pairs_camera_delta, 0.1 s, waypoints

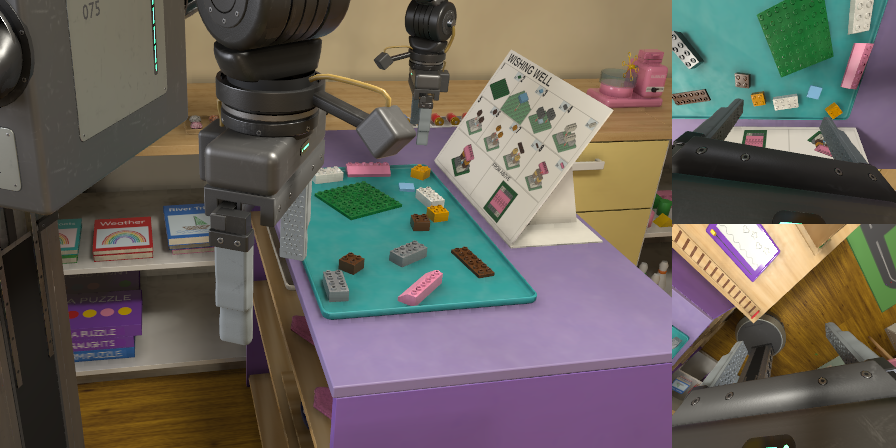R -50 41 555, -5 89 45, -26 42 -87, 110. L 160 -186 1480, -5 89 45, -1 -45 89, 107. Base. Camera 1437, 5 -89 -45

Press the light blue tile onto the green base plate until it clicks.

R: position x=+0 y=+0 z=+0 | L: position x=-1 y=+7 z=+20 rotation rx=-0.4 ry=-0.1 rz=+0.1 grip=-37 | base forward=+0 left=+0 turn_left=+0.0
